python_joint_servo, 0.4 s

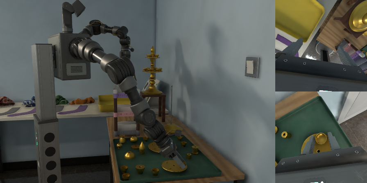R joints 20 78 -87 71 10 -16 121, 346 -778 38, 51 -40 -76, -61 -79 0, 41. L joints 124 22 -125 84 -72 33 148, 587 243 438, 0 0 -100, 0 -100 0, 110. Torso joints 845. Base. Camera -354 -1553 545, 50 85 -16, 86 -51 0
right.servo_j([0.351, 1.363, -1.516, 1.232, 0.180, -0.275, 2.117])
right.gripper.move(0.041)
left.servo_j([2.157, 0.376, -2.181, 1.474, -1.257, 0.574, 2.591])
left.gripper.move(0.110)
torso.move(0.845)
base.move(0.000, 0.000, 0.000)

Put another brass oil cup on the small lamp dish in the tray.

right.servo_j([0.335, 1.391, -1.519, 1.289, 0.198, -0.304, 2.115])
right.gripper.move(0.042)
left.servo_j([2.157, 0.378, -2.181, 1.476, -1.257, 0.573, 2.592])
